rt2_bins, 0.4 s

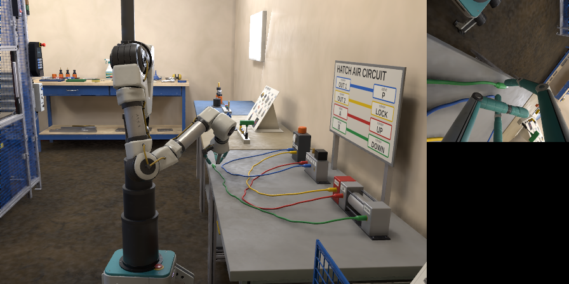R 327 88 24, -15 65 -74, -16 72 67, 53, tips 0 53 154, 19 12 200, -19 11 200. Base. Camera 402 -1666 545, -5 97 -23, 100 5 1

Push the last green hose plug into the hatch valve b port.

0 128 129 121 128 128 128 179 128 128 128 128 128 128 128 128 128 128 128 128
